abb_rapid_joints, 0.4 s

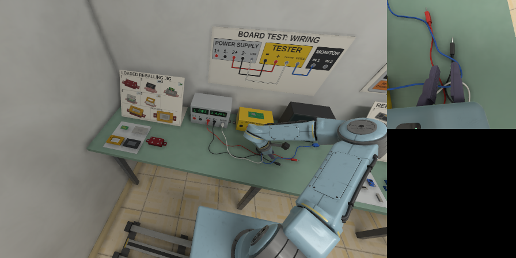R joints 40 71 60 118 -136 117 -52, 496 -113 62, -3 -66 -75, -100 5 0, 21. Torso joints 524. Base. Camera 16 200 748, 64 13 -76, 20 -98 0
MoveAbsJ [40.3,71.1,59.9,117.9,-135.5,117.3,-52.4], vmax, fine, tool0;
g_MoveTo 21.3;
Set_torso [524.0];
Set_base [0.0,0.0,0.0];

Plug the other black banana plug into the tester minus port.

MoveAbsJ [40.2,74.8,58.3,113.8,-134.0,118.4,-47.5], vmax, fine, tool0;
Set_base [0.0,-0.2,0.0];
